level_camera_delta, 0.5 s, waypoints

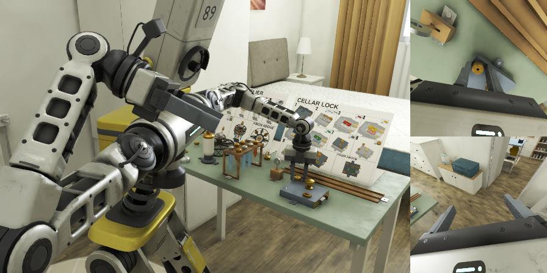R 11 161 514, 89 42 -17, -8 -22 -97, 110. L 355 609 1208, 0 100 0, 95 0 -32, 34. Base. Camera 652, 0 34 94, 100 0 0

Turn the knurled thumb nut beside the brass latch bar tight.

L500500500500402500483
